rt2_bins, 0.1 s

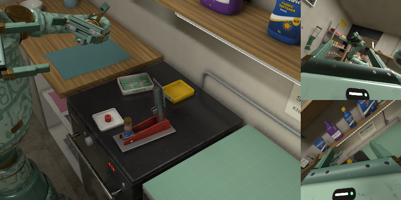R 427 -109 608, 73 68 -8, 62 -70 -37, 110. L 392 73 556, 10 -90 43, -96 2 27, 110. Base. Camera 878 -618 973, -26 73 -63, 94 35 1

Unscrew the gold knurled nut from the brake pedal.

0 128 128 128 128 128 128 0 157 131 116 134 140 153 0 128 128 128
